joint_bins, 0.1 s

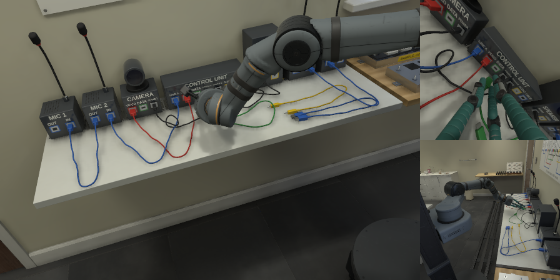R joints -50 40 88 56 98 -60 66, 777 -13 816, 57 -69 -45, 28 -35 89, 20. Torso joints 766. Base. Camera 338 789 1389, 37 -69 -63, -91 -39 -11

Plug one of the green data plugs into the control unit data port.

128 128 128 128 128 128 128 18 128 128 128 128
